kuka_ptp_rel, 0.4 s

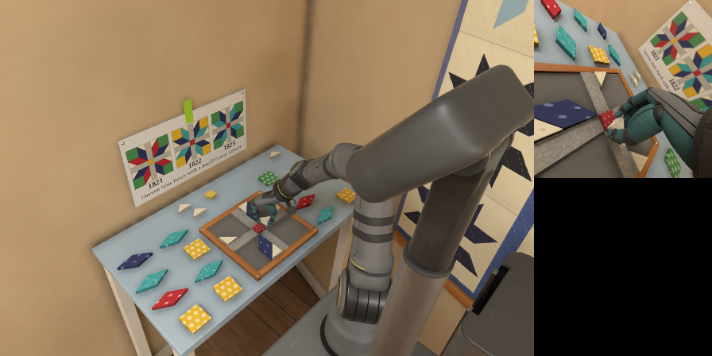R joints 54 16 29 120 46 30 -92, 455 -98 873, 1 -1 -100, 89 45 0, 22, tips 13 20 105, 18 53 105, 3 57 106. Torso joints 488. Base. Camera -133 481 1691, 55 -55 -63, -70 -71 1

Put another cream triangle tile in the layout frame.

PTP_REL {A1 6.32, A2 -13.12, A3 -1.01, A4 15.57, A5 14.97, A6 0.26, A7 -10.08}
GRIP(7.5)
